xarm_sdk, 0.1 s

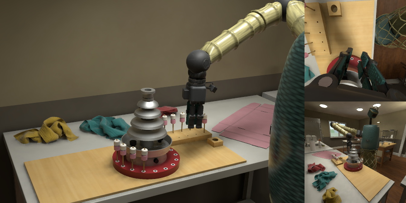R 547 -210 168, 0 1 -100, -65 76 1, 27. Base. Camera -52 1019 715, 51 -80 -33, -84 -55 3
arm.set_servo_cartesian([547.1, -209.7, 168.0, 179.3, 0.4, -139.6])
arm.set_gripper_position(203)
base.move(0.0, 0.0, 0.0)

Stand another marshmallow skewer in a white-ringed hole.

arm.set_servo_cartesian([562.4, -260.7, 164.7, 179.6, 0.0, -133.6])
